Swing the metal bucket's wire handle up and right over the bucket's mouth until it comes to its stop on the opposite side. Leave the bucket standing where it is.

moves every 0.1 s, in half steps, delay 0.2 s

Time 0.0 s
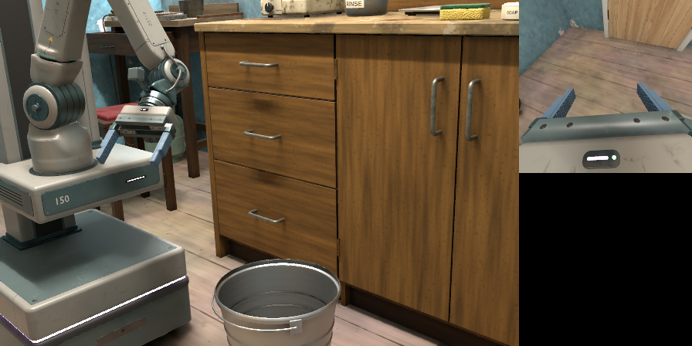C517 R433576521470557424407499536110e407469587

hold
R502498501506496496500
R504494502516490490500
R510502502529480480500
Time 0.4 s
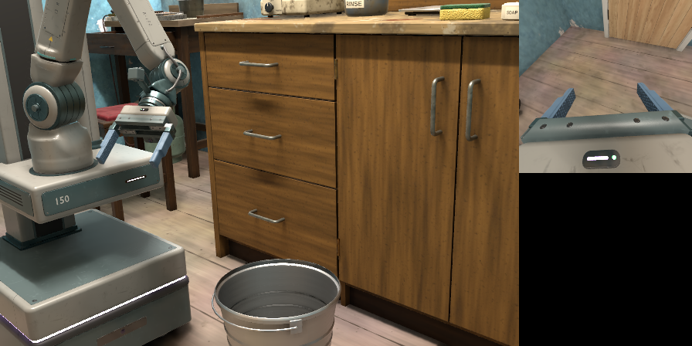C517 R433576521470558424407499536110e407469587

R521516503541474473496
R533544505551468466500
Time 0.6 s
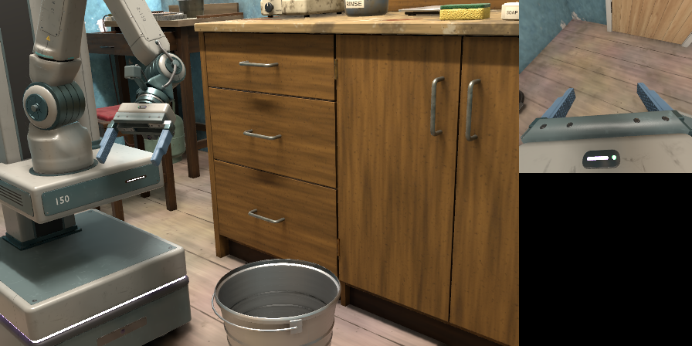C517 R433575521476564427405501532110e403468588

R545570508555466462484
R553592509549468461500
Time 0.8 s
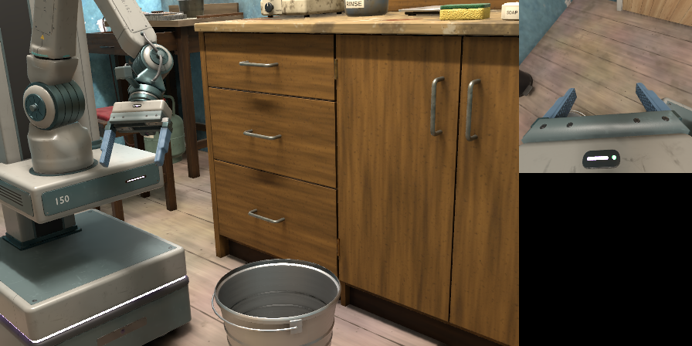C517 R436577522489576436403506523106e396466589

R555604510542474462482
R548608511532480469500
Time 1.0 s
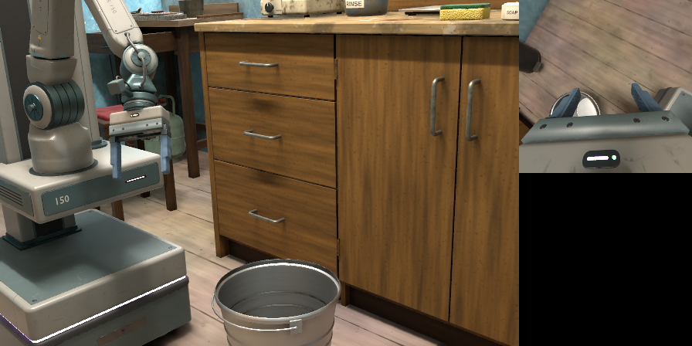C517 R441585523507587452402516514090e394465588

R539598512523484473500e599548454
R534590516515488478486e607554469
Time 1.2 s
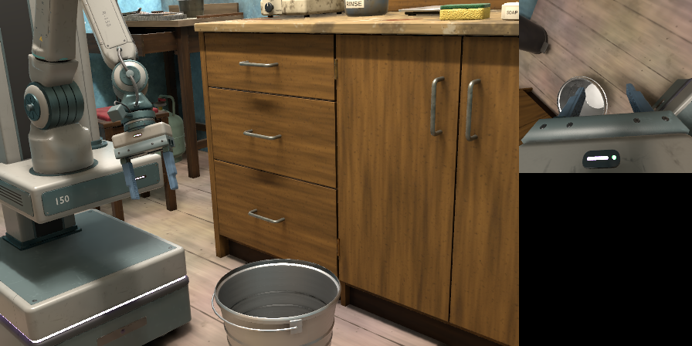C517 R446596524522591464404527509072e398468581

R528594520510490478500e612566469
R528606526508490479494e621586464
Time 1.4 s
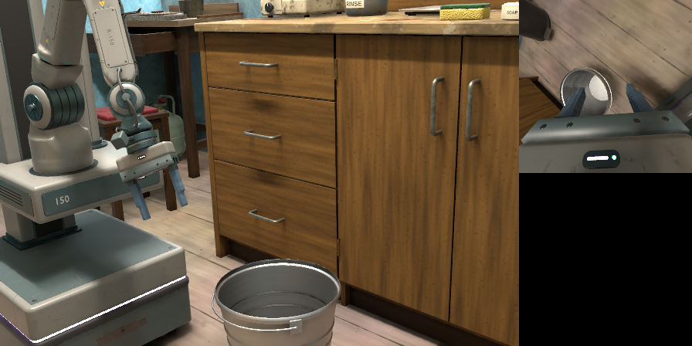C517 R450605525531591472406534506059e408472576

R522612537504490478500
R519610544502490477500
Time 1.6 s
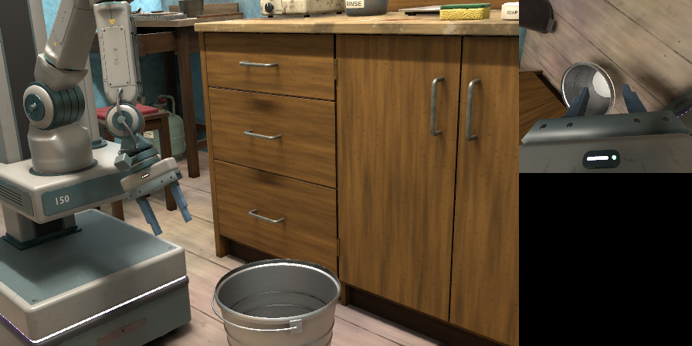C517 R453615527539589476409541504052e419478572

R515602544502488477500
R516592541502488477500
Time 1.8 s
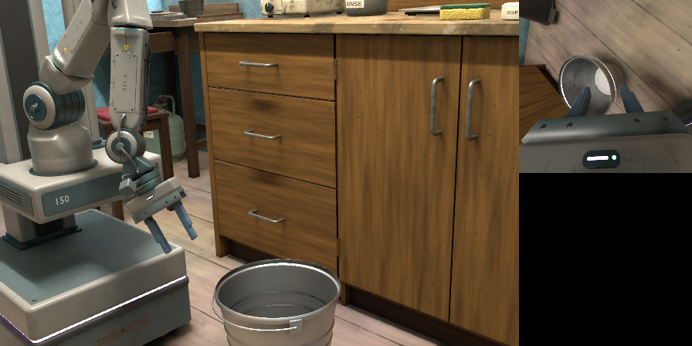C517 R455626531546586479412547502052e431488569

R514574526501492483500
R513556515502496492500
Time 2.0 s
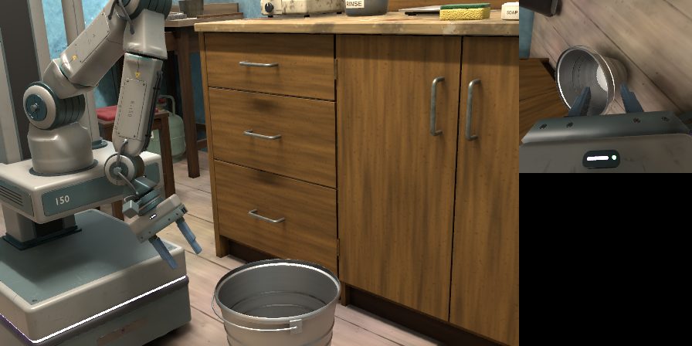C517 R457636535553582481416554498052e441501565

R511530505502498496500
R506512501
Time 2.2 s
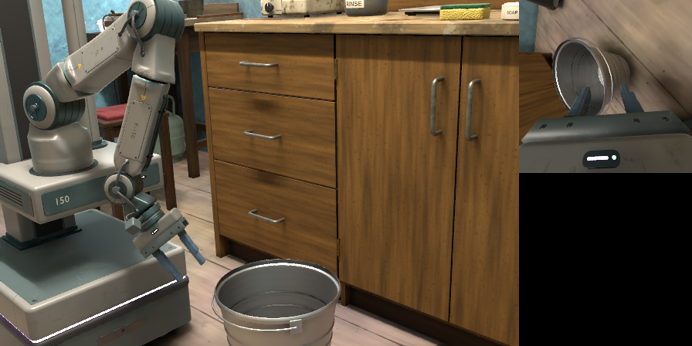C517 R458643537558580483419558496052e447511561

hold
hold
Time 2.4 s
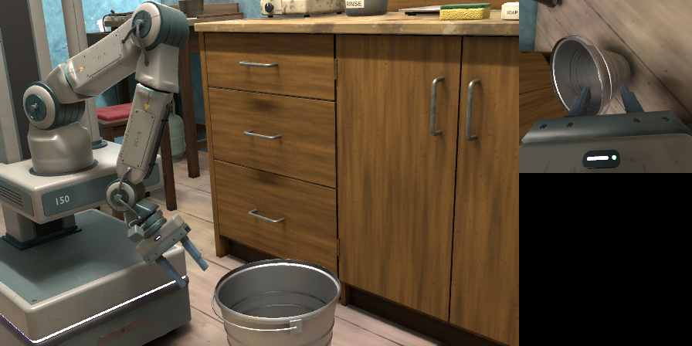C517 R459646538559579484419559496052e449516559

R511520501
R523540502
R535558505
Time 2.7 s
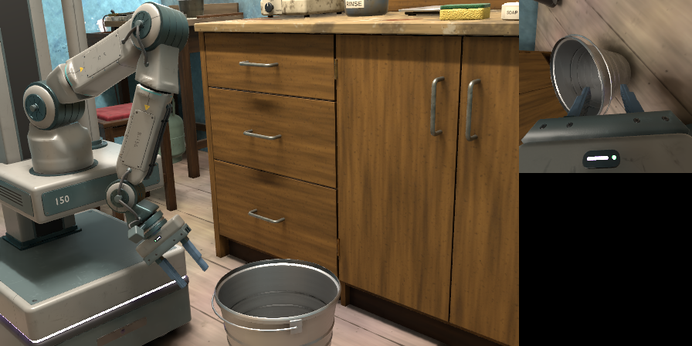C517 R459646538559579484419559496052e449516559

R540558505
R542554504
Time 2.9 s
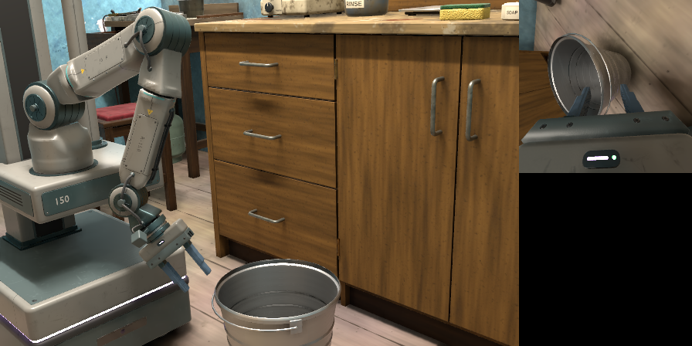C517 R461650538559579484419559496052e451520559

R542540504
R537520502
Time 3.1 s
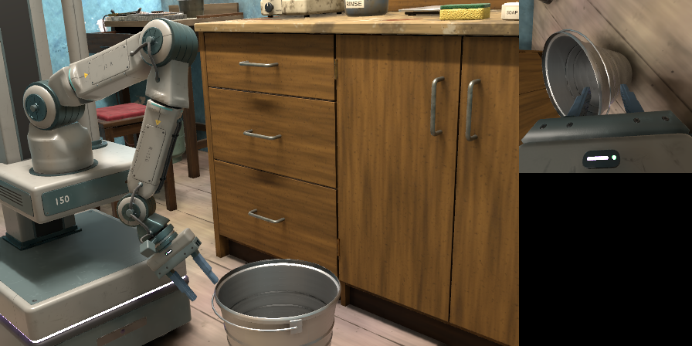C517 R466657538559579484419559496052e455528560

R530502501
R518484500
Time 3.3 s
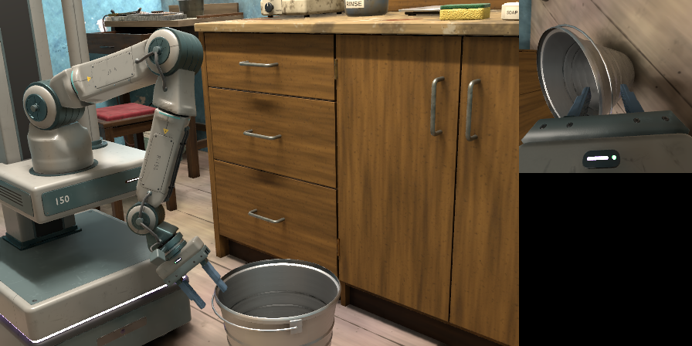C517 R470661539559579484419559496052e456530561

R506472501
R500464500
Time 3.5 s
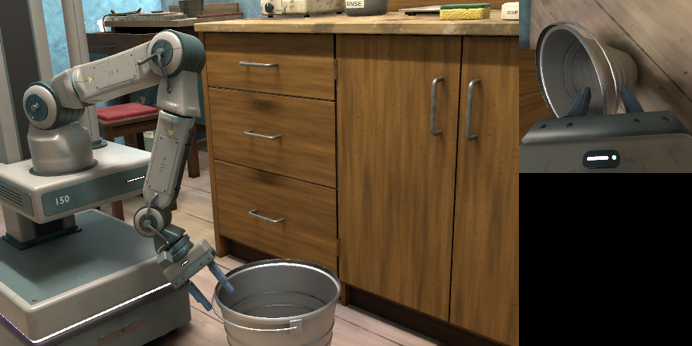C517 R473661539559579484419559496052e457530562

R498460499
R498458499
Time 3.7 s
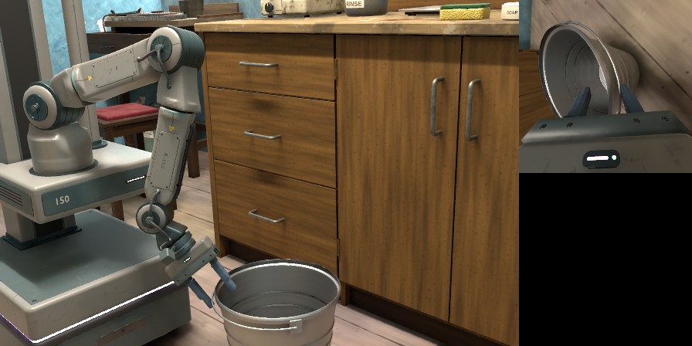C517 R473658539559579484419559496052e455525563

R503454499
R510448502497500501500
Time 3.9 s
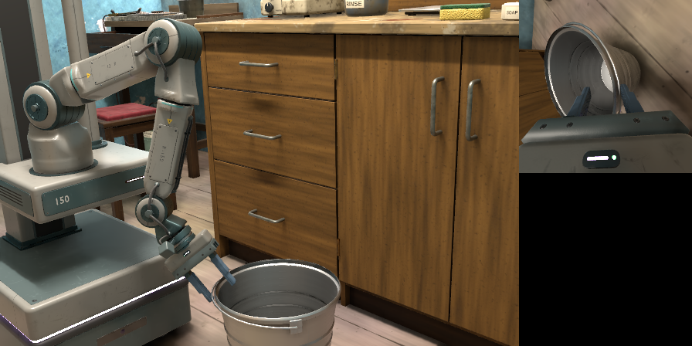C517 R473655539559579484419559496052e455523563

R520440505493500501500
R536432517485500504500
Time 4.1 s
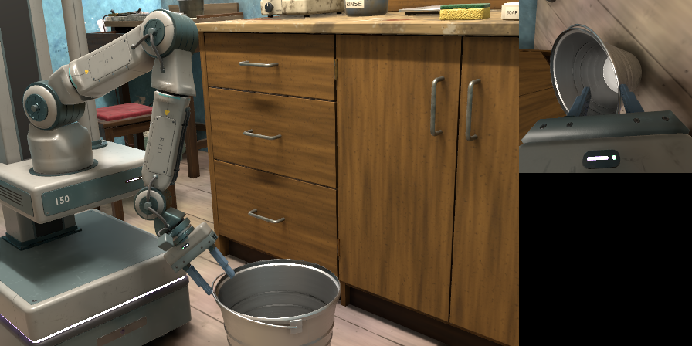C517 R473650539559579484419559496052e453519564

R553430525475504510476
R564444532466506521500
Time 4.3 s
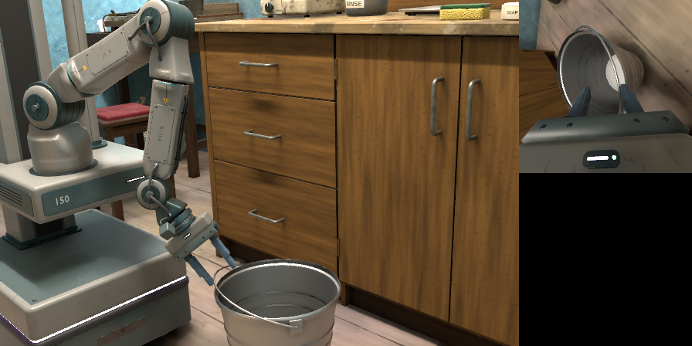C517 R476643539558579481419558495052e451509571

R564466537459508531479e519486681
R555484539457508535500e522522694
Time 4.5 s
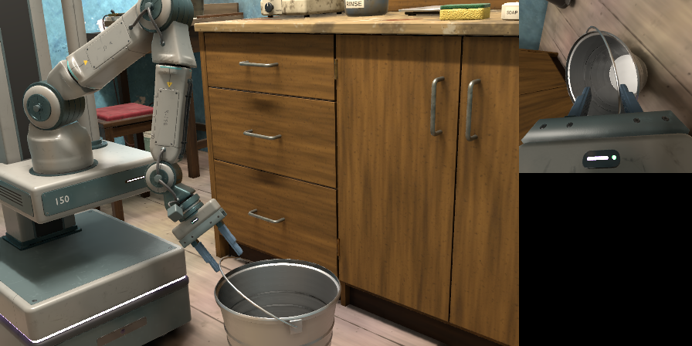C517 R479638541556579476417555491035e451506578

R544490538458506533500
R544496538457502531500
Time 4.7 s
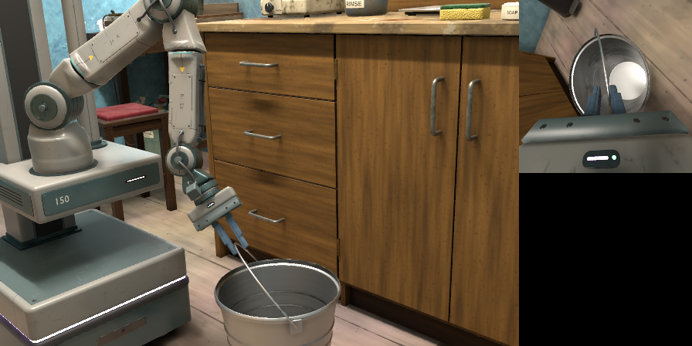C517 R486634544547581463412545487014e453504595

R549496541453496529500
R554502545450488527500
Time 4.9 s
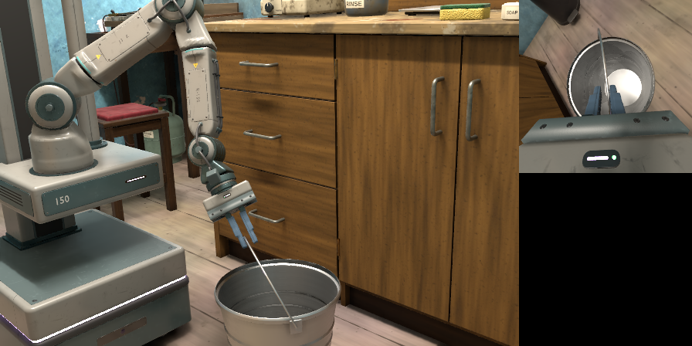C517 R490633548536580451407532483014e455508614

R555508543450480527510
R548516538456472528500
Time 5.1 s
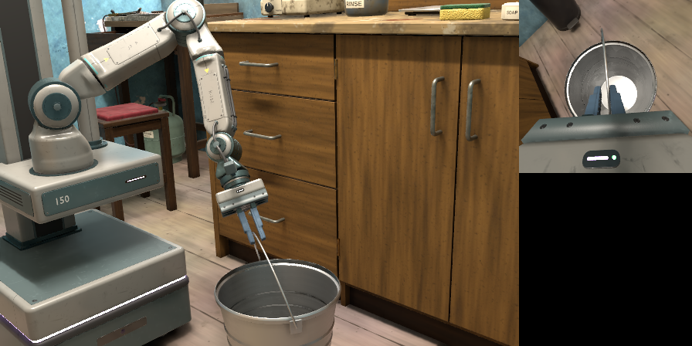C517 R495633552529575440404519479014e455520636

R540520528463466531522
R533520520471462533500
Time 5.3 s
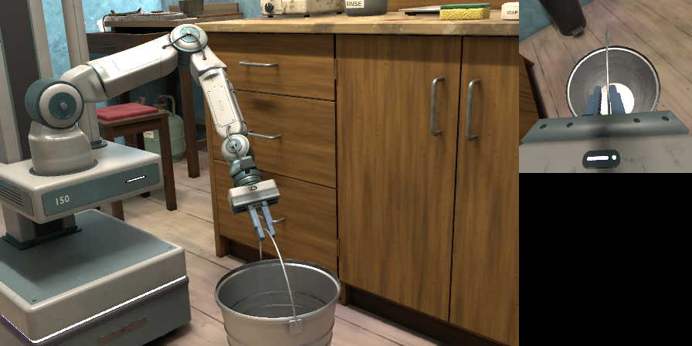C517 R500633556526567430405506470018e451537655

R526522515477462535511
R524518511484460539500
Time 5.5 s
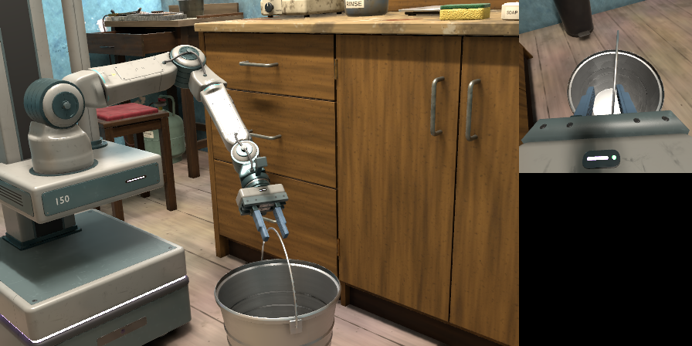C517 R505636560528559424410487457040e447552664

R525518512488460541500
R531516510495460540500
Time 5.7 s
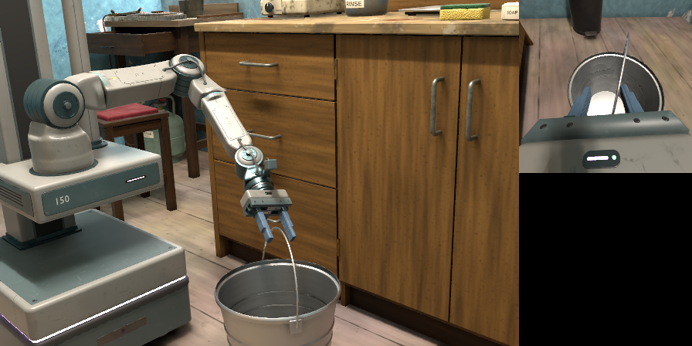C517 R507637561530557424417477450051e446554664

R532522511499464539500
R530518507502470534500
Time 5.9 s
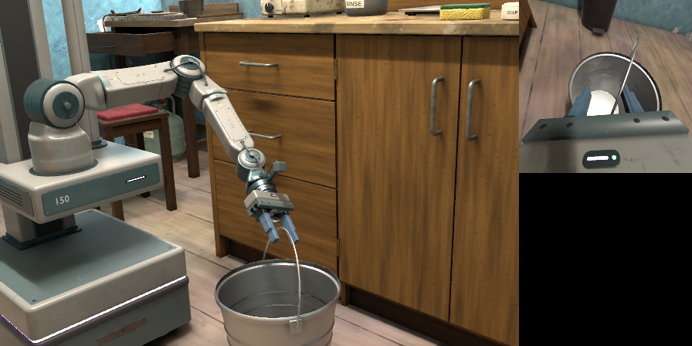C517 R510639562533559426432460438051e449552661

R523518507502478528500
R512510503503486517500
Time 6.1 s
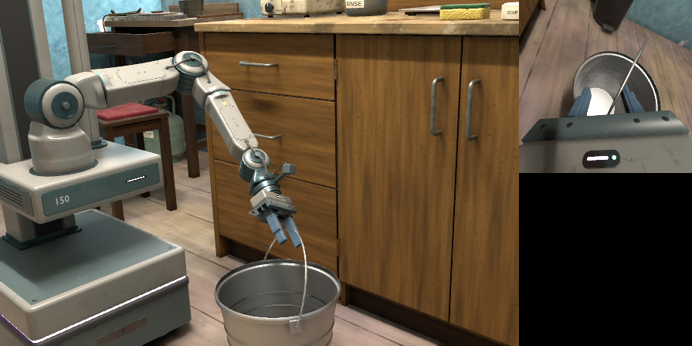C517 R513641563533563429443454432051e451550658

hold
R500500500
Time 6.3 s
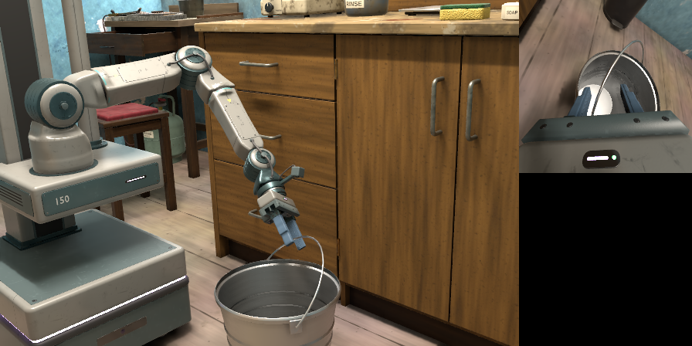C517 R515643563533566433454449427051e453547654

hold
hold
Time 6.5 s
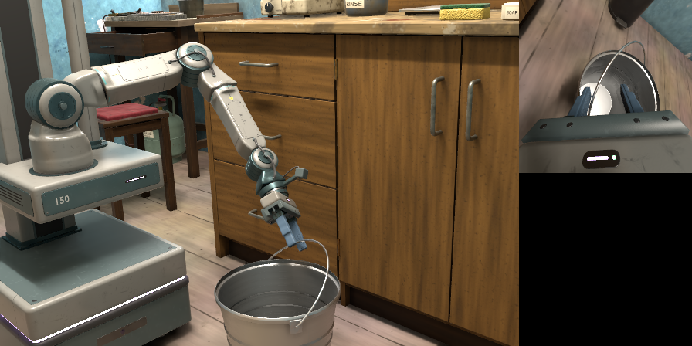C517 R516643564532568434458448426051e454545652

hold
R504508511
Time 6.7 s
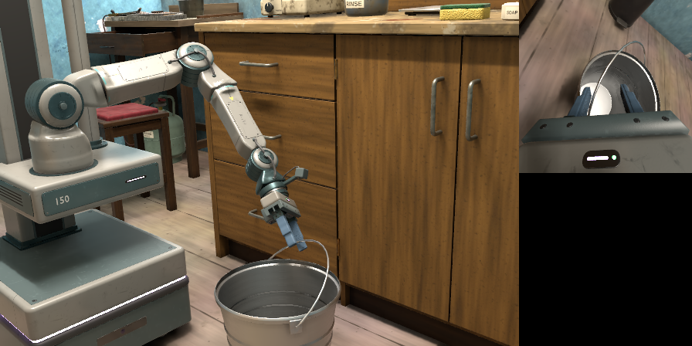C517 R516643564532568434458448426051e454545652

R509516519
R510522522
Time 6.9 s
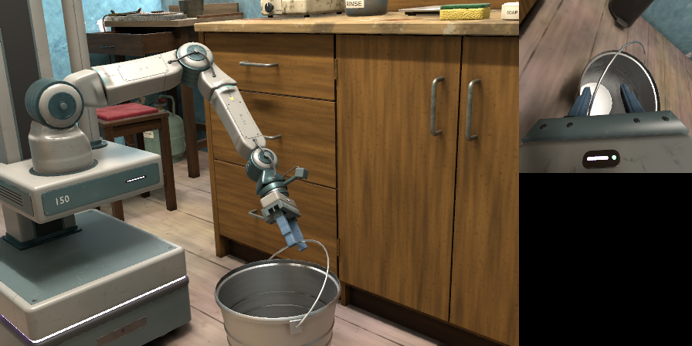C517 R516644564532568434458448426051e454545652

R508524517
R506528511
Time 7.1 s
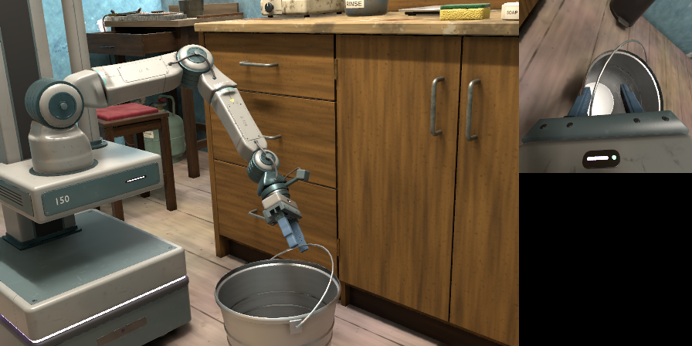C517 R517645566532568434458448426051e454546653

R503530508
R501530503
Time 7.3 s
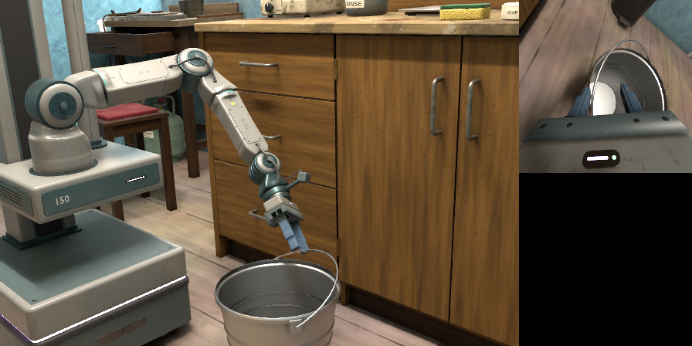C517 R518648568532568434458448426051e454549653

R499532502
R500534500
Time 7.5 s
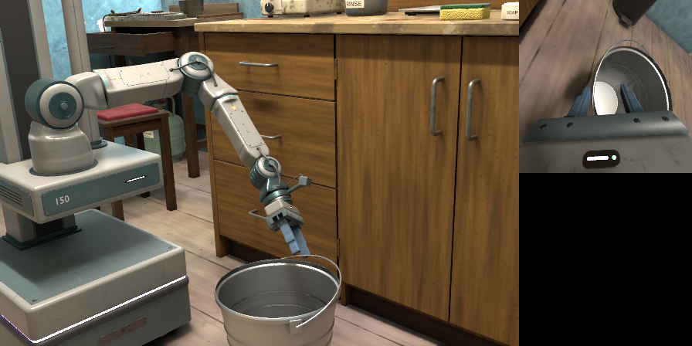C517 R518651568532568434458448426051e454551654

R500534500
R500532500
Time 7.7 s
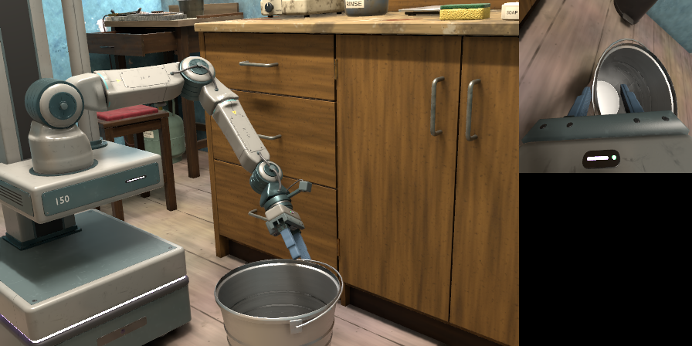C517 R518655569532568434458448426052e454556654

R498528499
R500518500
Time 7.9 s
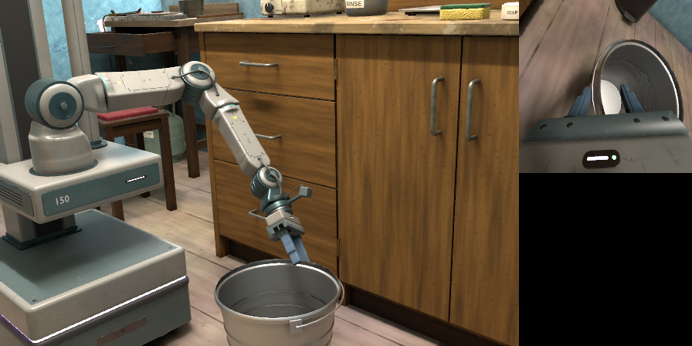C517 R519658569532568434457448426052e454558654

hold
hold
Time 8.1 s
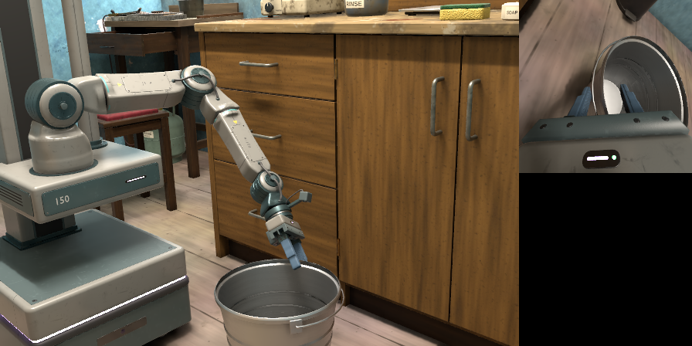C517 R518661568532568434457448426051e454561653

hold
hold
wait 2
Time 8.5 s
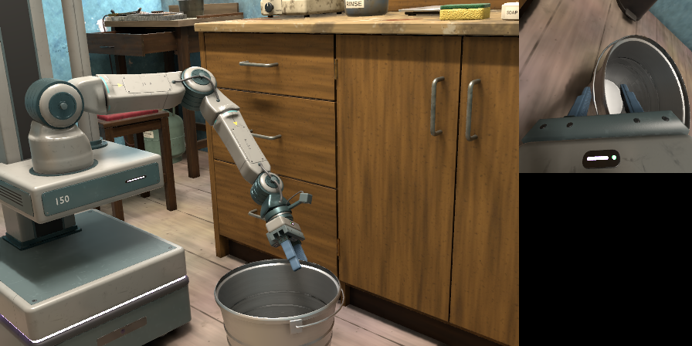C517 R518661569532568434457448426051e454561653

hold
R508494517
R514486531498500499500
R522466543
R523448541500500500540e485466522
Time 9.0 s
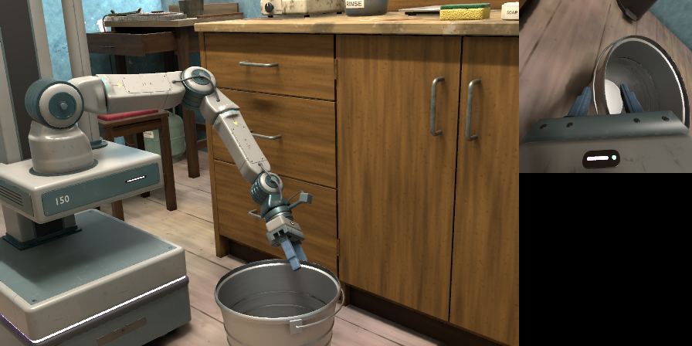C517 R519661569532568434457448426051e454561654

R518424542500500500540e483446523
R505412537500500500540
